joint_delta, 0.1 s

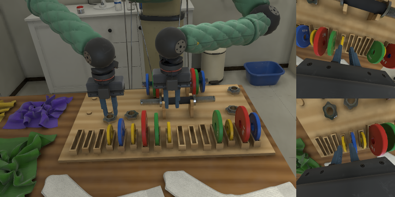R joints 77 11 -101 69 -98 73 -136, 871 86 131, -1 0 -100, -28 96 0, 22. L joints 41 38 -46 92 53 -99 53, 811 281 147, -1 -1 -100, -28 96 0, 22. Torso joints 856. Camera 1484 443 613, -79 -29 -54, -30 95 -7

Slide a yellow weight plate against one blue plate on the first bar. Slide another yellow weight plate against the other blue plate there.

R499488503460504497472500 L518480494461488507485500
